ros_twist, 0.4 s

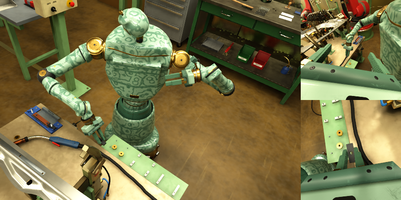R 498 -142 757, 30 49 -82, 86 -51 1, 20. L 363 166 1129, 10 -95 -29, -91 3 -41, 110. Base. Camera 1219 66 1824, -71 3 -70, -7 99 11

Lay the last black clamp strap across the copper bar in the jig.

right_twist: {linear: {x: -0.051, y: -0.232, z: 0.001}, angular: {x: 0.01, y: 0.00, z: -0.01}}
right_gripper: {position: 0.000}
left_twist: {linear: {x: 0.000, y: 0.000, z: 0.000}, angular: {x: 0.00, y: 0.00, z: 0.00}}
left_gripper: {position: 0.110}
cmd_vel: {linear: {x: 0.000, y: 0.000}, angular: {z: 0.000}}
